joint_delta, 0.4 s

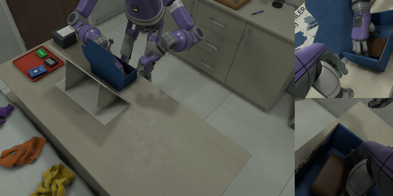R joints 75 19 -64 93 57 -63 -10, 476 80 18, 0 0 -100, 32 95 0, 92, tips 15 -6 124, 21 101 125, 4 100 125, -12 100 122. L joints 52 50 -8 108 77 -87 -29, 481 261 137, 1 0 -100, -58 81 0, 32, tips 15 -23 124, 21 -70 125, 4 -71 125, -13 -71 122. Torso joints 416. Base. Camera 1415 625 1121, -60 -22 -77, -38 92 3

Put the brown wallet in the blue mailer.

R500500500499500500500504t500493498i500506499m500506500r500507500 L500500500500500500500501t500500500i500500500m500500500r500500500 B500500500
